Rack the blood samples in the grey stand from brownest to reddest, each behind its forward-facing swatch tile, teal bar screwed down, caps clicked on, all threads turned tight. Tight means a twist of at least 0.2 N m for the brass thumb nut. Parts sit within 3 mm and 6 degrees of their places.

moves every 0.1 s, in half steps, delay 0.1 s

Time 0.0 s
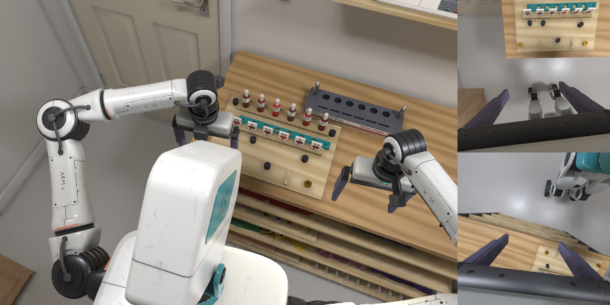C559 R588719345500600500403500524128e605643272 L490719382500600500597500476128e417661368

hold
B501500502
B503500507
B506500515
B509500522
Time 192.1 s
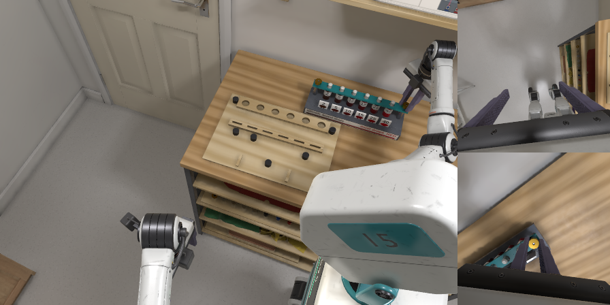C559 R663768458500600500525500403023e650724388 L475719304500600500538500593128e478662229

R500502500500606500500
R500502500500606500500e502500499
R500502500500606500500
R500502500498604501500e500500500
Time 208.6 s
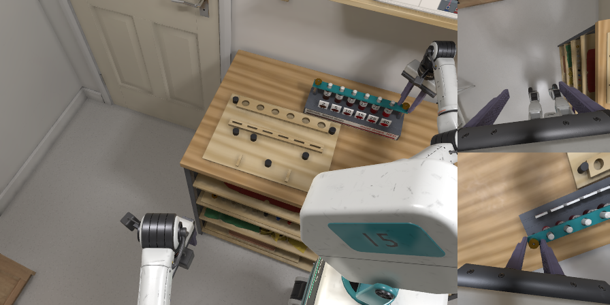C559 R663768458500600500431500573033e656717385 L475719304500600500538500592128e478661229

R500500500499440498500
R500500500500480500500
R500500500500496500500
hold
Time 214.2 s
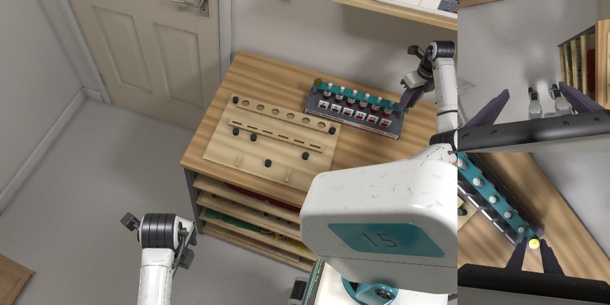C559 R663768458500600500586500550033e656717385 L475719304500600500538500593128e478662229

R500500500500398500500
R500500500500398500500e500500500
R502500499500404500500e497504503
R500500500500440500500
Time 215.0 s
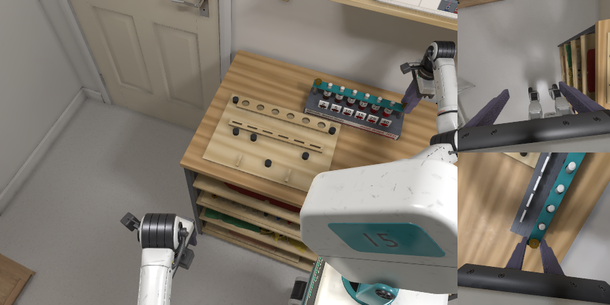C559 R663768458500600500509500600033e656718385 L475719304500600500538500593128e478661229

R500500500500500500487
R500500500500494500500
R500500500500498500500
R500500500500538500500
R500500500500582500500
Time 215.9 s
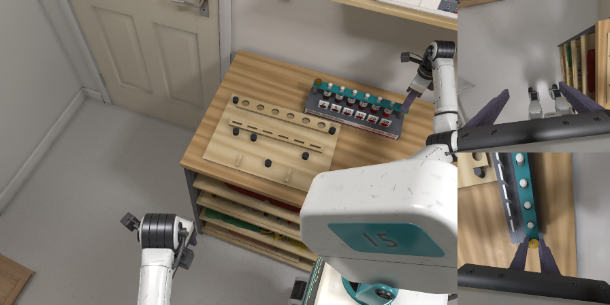C559 R663768458500600500577500564024e653722387 L475719304500600500538500593128e478662229

R500500500500606500500
R500500500500604500500
R500500500500604500500
R500500500500606500500e498502501
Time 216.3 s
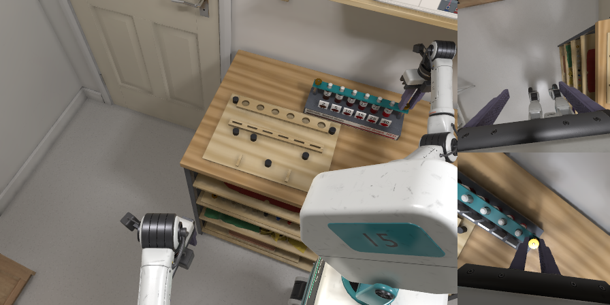C559 R663768458500600500599500489024e650725388 L475719304500600500538500593128e478662229

R500500500500606500500
R500498500500604500500e504496499
R500498500500604500500
R500498500500604500500e502498499
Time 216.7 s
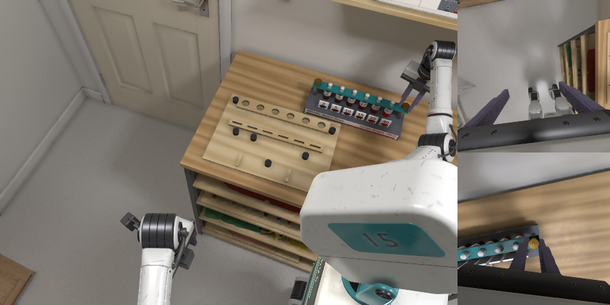C559 R663768458500600500561500421024e650725388 L475719304500600500538500593128e478662229

R500498500500606500500
R500498500500606500500e501498502
R500498500500606500500e504494501
R500498500500604500500
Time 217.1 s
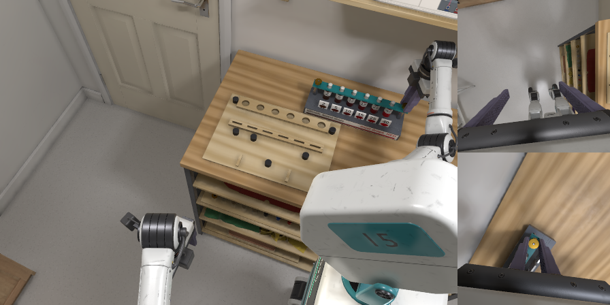C559 R663768458500600500495500400024e650725388 L475719304500600500538500593128e478662229

R500498500500604500500e499500503
R500498500500606500500e501498502
R500498500500606500500
R500498500500596500510
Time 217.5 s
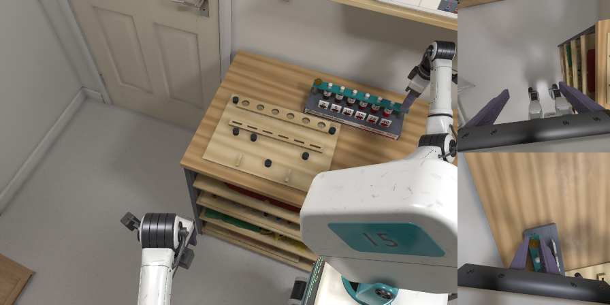C559 R663768458500600500418500443024e649726388 L475719304500600500538500593128e478662229

R500498500500554500508
R500498500500504500500
R500498500500454500500
R499500498498418501500
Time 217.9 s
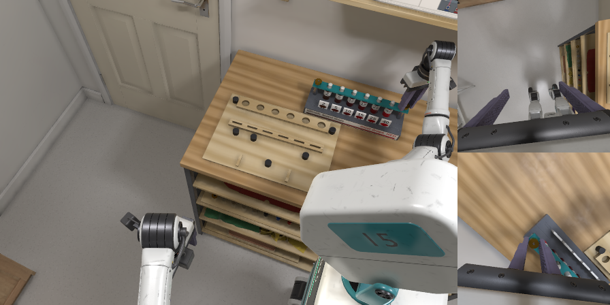C559 R663768458500600501404500470035e648726389 L475719304500600500538500593128e478662229

R499502498498404501500
R500500500500404500500
R502500499500404500500
R500500500500402500500
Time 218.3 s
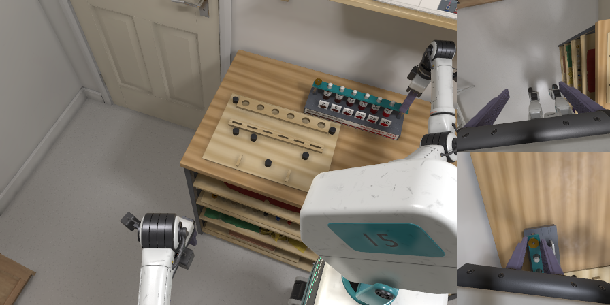C559 R663768458500600500452500412032e653721387 L475719304500600500538500593128e478662229

R500500500501402502500e509490490
R500500500501404502500
R500500500500404500500
R500500500500404500500
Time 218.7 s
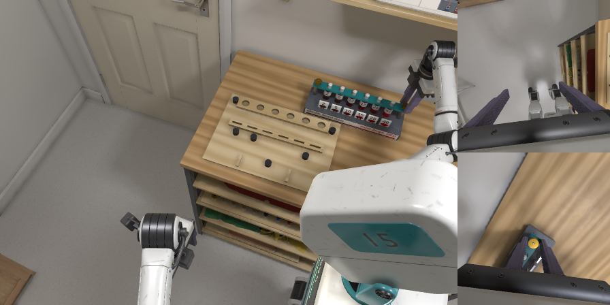C559 R663768458500600500524500403032e655718386 L475719304500600500538500593128e478662229

R500500500501404502500e501500497
R500500500501402502500
R500500500500402500500e497506499
R500500500502404499500e497508503
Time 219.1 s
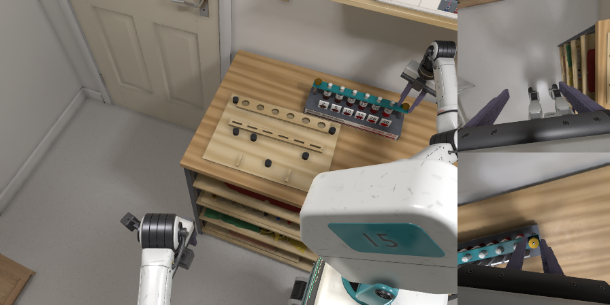C559 R663768458500600500584500445032e656717385 L475719304500600500538500593128e478662229

R499500503500404500500
R500500500500408500477e500500500
R500500500500438500500
R500500500500472500500
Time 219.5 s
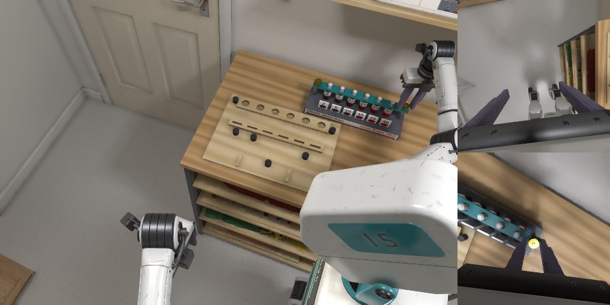C559 R663768458500600500600500506032e655718385 L475719304500600500538500593128e478662229

R500500500500490500500
hold
hold
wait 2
R500500500500544500500e491514503
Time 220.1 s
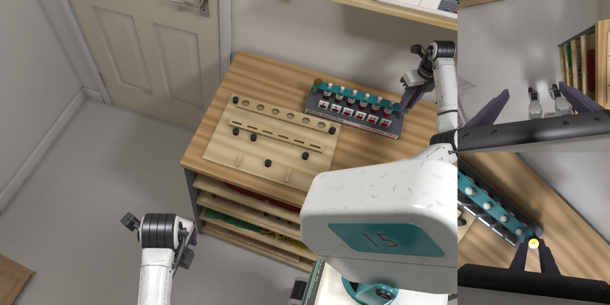C559 R663768458500600500598500519024e656717385 L475719304500600500538500593128e478662229

R500500500500588500500
R500500500500600500500
R500500500500600500500
R500500500500602500500e486520507
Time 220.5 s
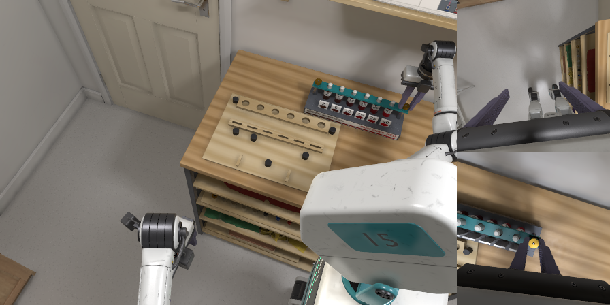C559 R663768458500600500591500459024e653721387 L475719304500600500538500593128e478661229

R500500500500602500500
R500500500500602500500
R500500500500602500500e494506502
R500500500500604500500e500500500
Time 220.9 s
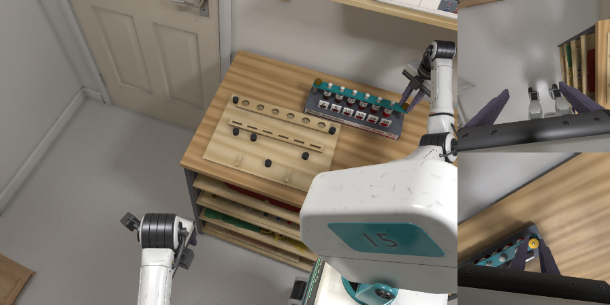C559 R663768458500600500536500407024e650724388 L475719304500600500538500593128e478662229

R500500500500604500500
R500500500500602500500e500500500
R500500500500602500500
R500500500500604500500e504496499
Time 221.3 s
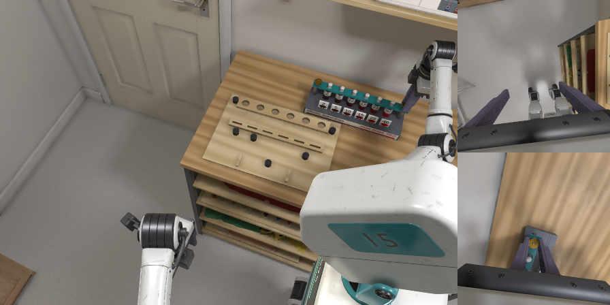C559 R663768458500600500460500408023e650725388 L475719304500600500538500593128e478661229

R500500500500598500500
R501500497500564500500
hold
hold
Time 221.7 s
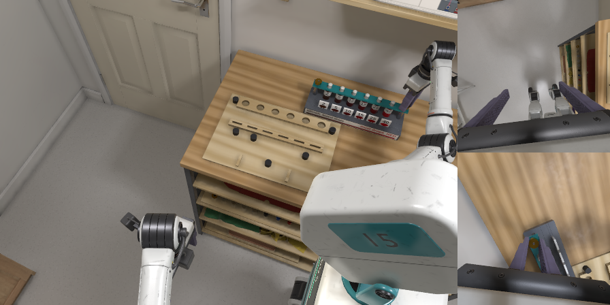C559 R663768458500600501417500444024e650725388 L475719304500600500538500593128e478662229

hold
R500500500498534501500
R498500501498562501500
R498500501500544500500
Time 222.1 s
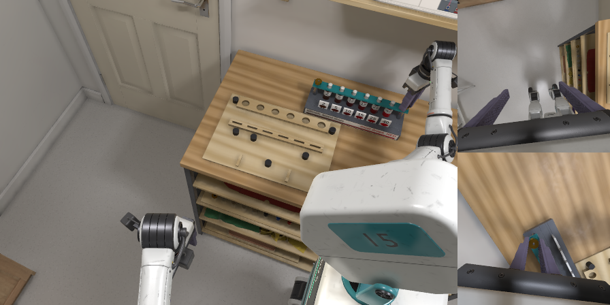C559 R663768458500600500409500459023e649726389 L475719304500600500538500593128e478662229

hold
hold
R499500498500504500513
hold
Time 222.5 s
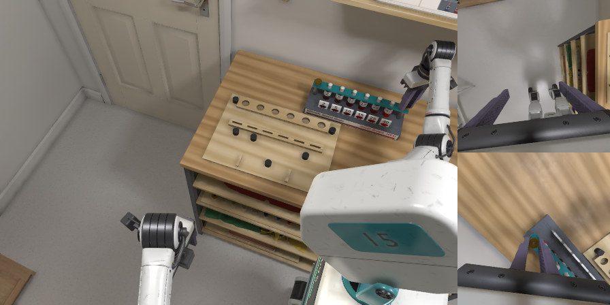C559 R663768458500600500405500469023e649726389 L475719304500600500538500593128e478662229

hold
hold
R500500500500494500500
R500500500500456500500
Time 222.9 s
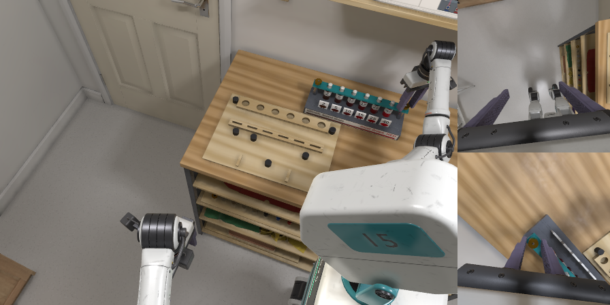C559 R663768458500600500405500470036e649726389 L475719304500600500538500593128e478662229

R500500500500414500500
R502500499500394500500
R500494500500398500500
R493472498500436500500
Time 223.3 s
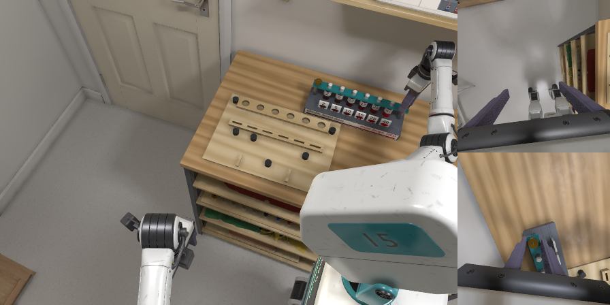C559 R663768458500600500442500419036e653722387 L475719304500600500538500593128e478662229

R478454493500474500500
R448468478500482500500
R420494464500474500500
R409514458500466500500e505530473
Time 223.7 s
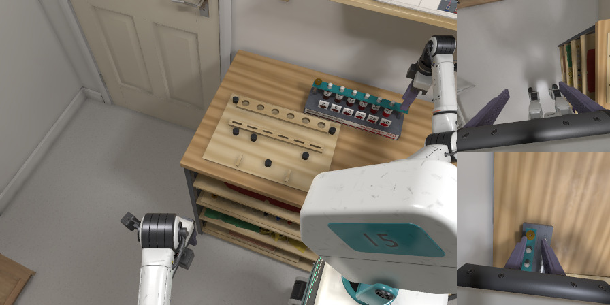C559 R655762455500600500466501406036e654723384 L475719304500600500538500593128e478662229

R407522458499466503500e504524475
R407524458497466503500
R405524459499466503500e503512484
R405526459499466503500e509498488
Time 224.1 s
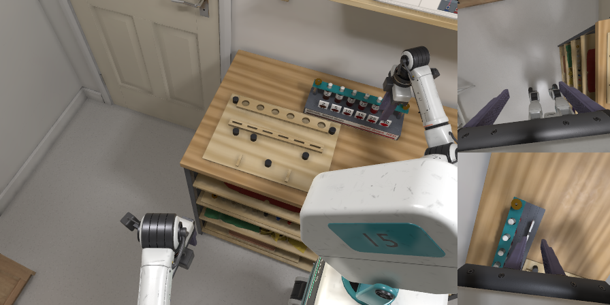C559 R637765447501600501488501401036e654728380 L475719304500600500538500593128e478661229

R407526458498466501500
R407524458499466503500
R406524461499466503500
R405526459499466503500
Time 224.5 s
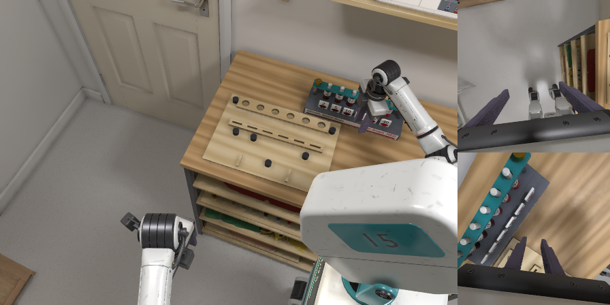C559 R616771438501600501515501401036e655728378 L475719304500600500538500593128e478662229

R405524459499466503500
R406524461499466503500
R406524461499466503500
R406524461499466503500
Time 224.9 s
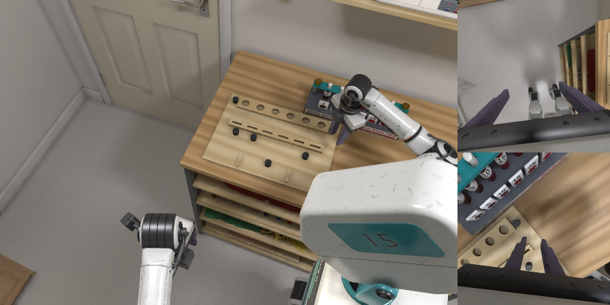C559 R593777428501600500543500410036e650729385 L475719304500600500538500593128e478662229

R410524461501468502500
R426524469501476502500
R443522477499486503500
R468514488499494503500
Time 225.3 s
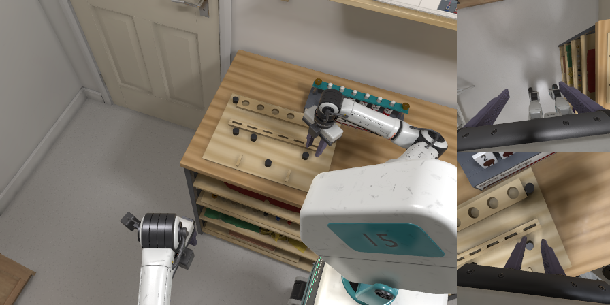C559 R575782420501600500561500421036e643727394 L475719304500600500538500593128e478662229

hold
hold
hold
R499516503500500500500e501494502
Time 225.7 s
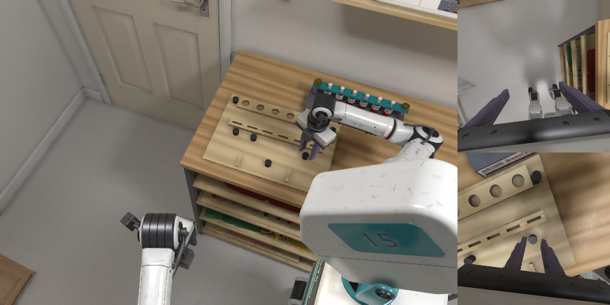C559 R573783419500600500562500422036e643727394 L475719304500600500538500592128e478662229

R499530503
R499530503
R499524503
R500514500
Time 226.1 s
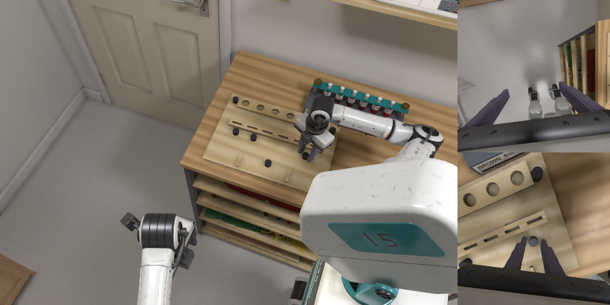C559 R573789420500600500562500422036e643727394 L475719304500600500538500593128e478661229

hold
hold
R500500500500500500464
hold
hold
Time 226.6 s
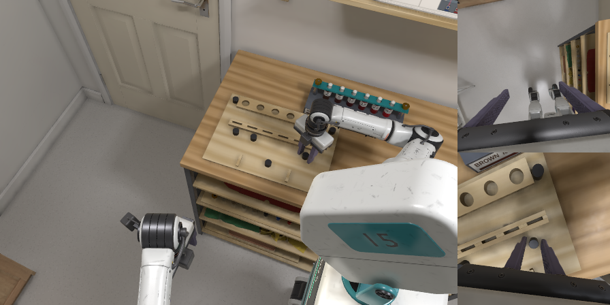C559 R573790420500600500562500422036e643727394 L475719304500600500538500593128e478661229

hold
hold
hold
R503496501
R514476510500496500500
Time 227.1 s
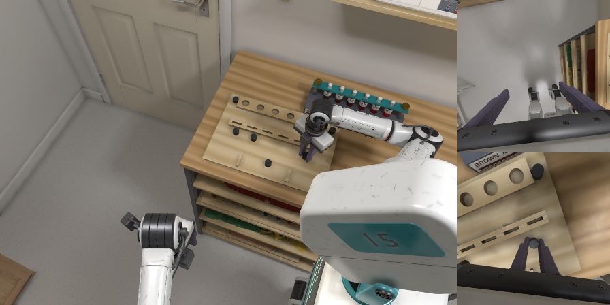C559 R573790420500600500562500422022e643727394 L475719304500600500538500593128e478661229

R528458520500488500500
R550458533500478500500
R567466547499470498500
R576470554499466498500
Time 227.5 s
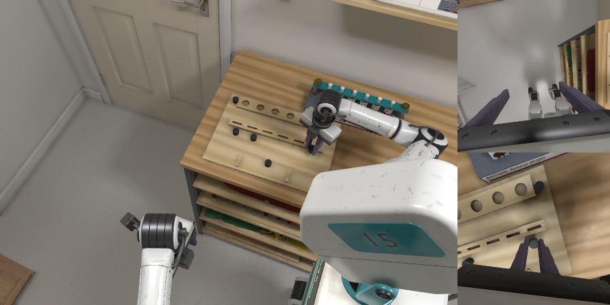C559 R581782425499600500572501430022e648726390 L475719304500600500538500593128e478662229

R578472553502464499500
R578472553502464499500
R577470551501464497500
R575470552501464497500
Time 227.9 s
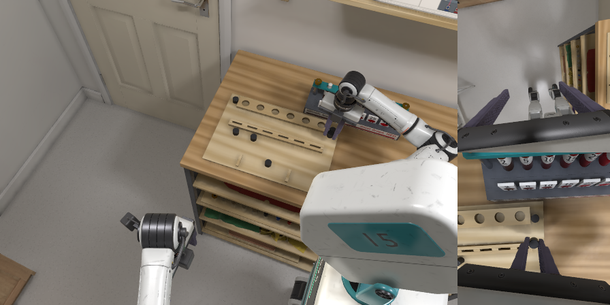C559 R596776436499600500586501449022e651724387 L475719304500600500538500593128e478662229

R576470554501464497500
R576470554502464499500
R576470554502464499500
R576470554501464497500e496488512
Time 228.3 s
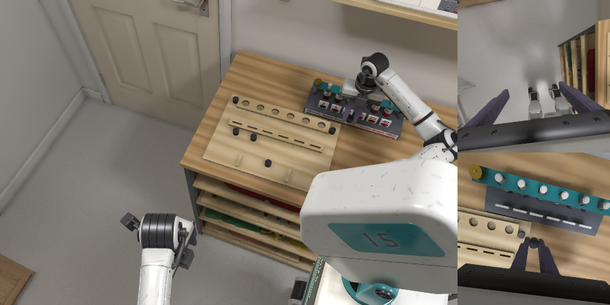C559 R615768449499600500598501478022e654719387 L475719304500600500538500593128e478662229

R578472553501466497500e491488518
R579476555501466497500e492480520
R576482554501466497500e485486524
R565494547502474499500e484490522
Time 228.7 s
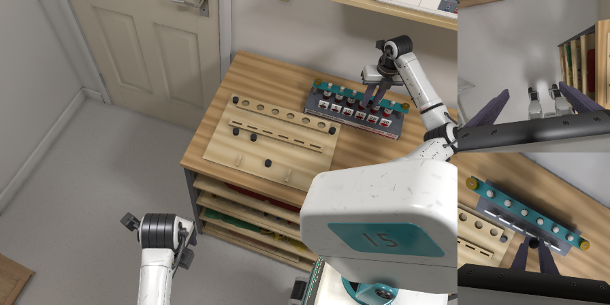C559 R631763459499600499600501501022e652716390 L475719304500600500538500593128e478662229

R550506535501484497500e489488517
R528506520
R509504507
R501502502502500499500
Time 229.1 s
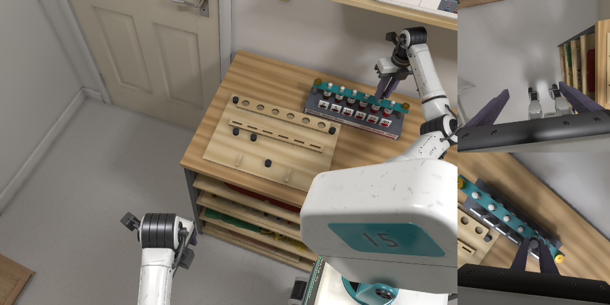C559 R642763466500600500599500515022e650714394 L475719304500600500538500593128e478662229

hold
hold
R500502500
R499506498
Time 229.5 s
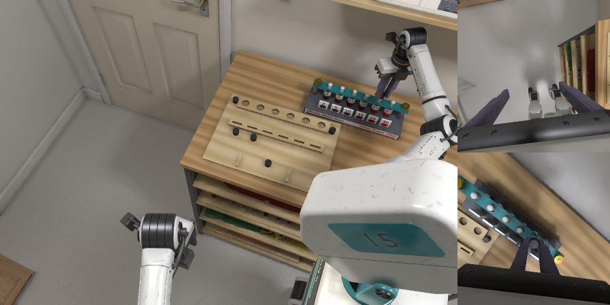C559 R642763466500600500599500515022e650714394 L475719304500600500538500593128e478662229

R499510498
R498512501
R498514501
R500516500
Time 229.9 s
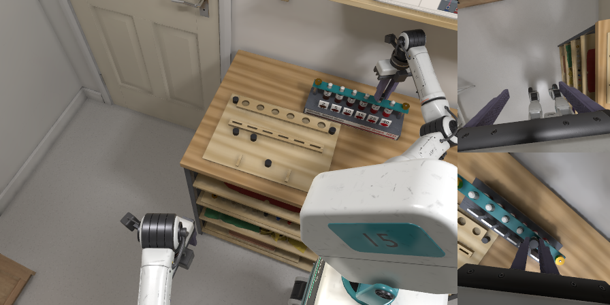C559 R642765466500600500599500514022e650715393 L475719304500600500538500593128e478662229

R500518500
R500520500
R502516499
R502512499
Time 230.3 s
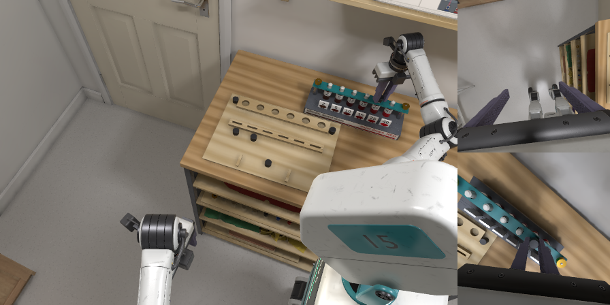C559 R641768466500600501599500515022e650716393 L475719303500600500538500593128e478661229

R502500499
R500486500
R500484500
hold
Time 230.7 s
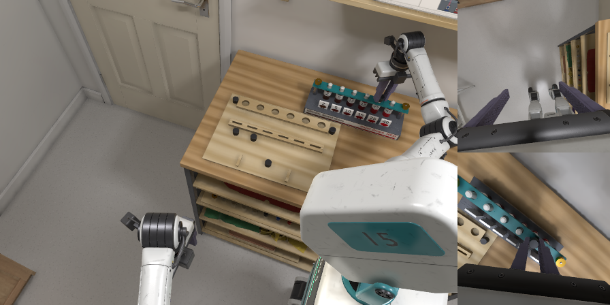C559 R642767466500600500599500514022e650715393 L475719304500600500538500593128e478662229

hold
R498498501
R498504501500500500511
hold
hold
